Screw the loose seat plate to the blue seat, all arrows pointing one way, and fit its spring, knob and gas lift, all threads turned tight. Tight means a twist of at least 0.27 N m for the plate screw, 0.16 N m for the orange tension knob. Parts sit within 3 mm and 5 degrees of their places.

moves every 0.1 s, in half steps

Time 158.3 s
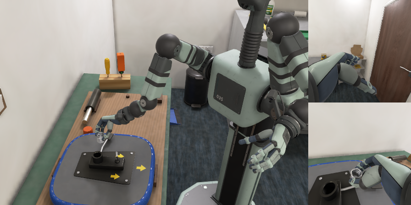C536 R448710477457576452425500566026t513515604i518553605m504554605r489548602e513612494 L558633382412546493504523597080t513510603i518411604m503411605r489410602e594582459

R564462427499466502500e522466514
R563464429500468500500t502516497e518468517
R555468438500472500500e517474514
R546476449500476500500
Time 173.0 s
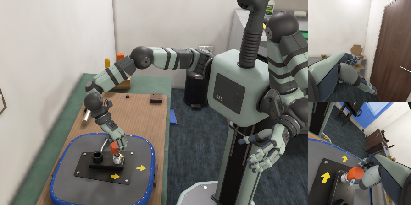C536 R467707460500600500583500445037t513513604i518561605m503564605r489559602e488634511 L558633382412546493504523597080t513510603i518411604m503411605r489410602e594582459

R511502495
hold
Rt498522495r500497499
hold
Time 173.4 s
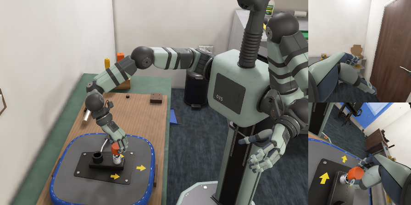C536 R467707459500600500583500445037t513513604i518561605m503564605r489559602e488633510 L558633382412546493504523597080t513510603i518411604m503411605r489410602e594582459

hold
R503500502
R503502502500502500500
R502504504
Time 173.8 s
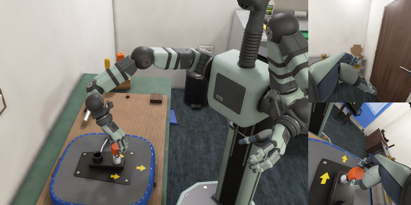C536 R467707459500600500583500444037t512513604i518561605m503565605r489560602e488633510 L558633382412546493504523597080t513510603i518411604m503411605r489410602e594582459

R502506504500502500500
R503508502t501522495
R503508502
R503508502
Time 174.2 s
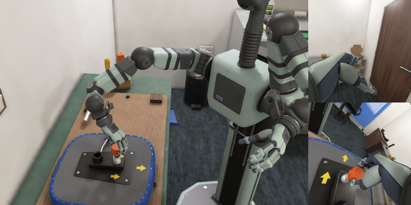C536 R467709459500600500582500443037t512513604i518561605m503564605r489559602e488634510 L558633382412546493504523597080t513510603i518411604m503411605r489410602e594582459

R503510502
R504510501
R505508503
R505504503
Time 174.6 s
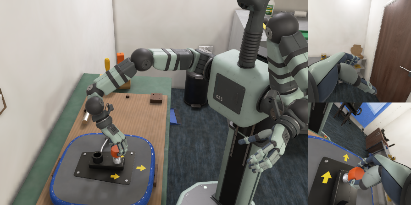C536 R467711459500600500582500443037t512513604i518561605m503564605r489559602e488635510 L558633382412547493504523597080t513510603i518411604m503411605r489410602e594582459

R505504503
hold
R505496503
hold
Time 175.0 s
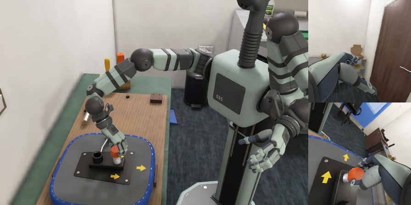C536 R467711459500600500582500443037t511513604i518560605m503564605r489559602e488635510 L558633382412546493504523597080t513510603i518411604m503411605r489410602e594581459

Rt503523495i500491498r500498500
hold
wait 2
R507498500500524500500
R509496497498554499500
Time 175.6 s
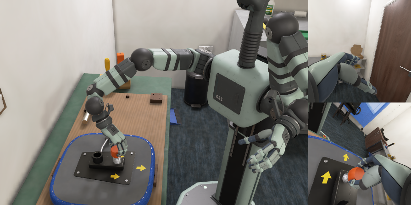C536 R467711459501600500579499439037t512513604i518560605m503564605r489559602e489633509 L558633382412547493504523597080t513510603i518411604m503411605r489410602e595581459

R511496495498584499500
R507496493498606499500t503523495m500493498r501497499
R505494492500616500500
R505494492500612500500
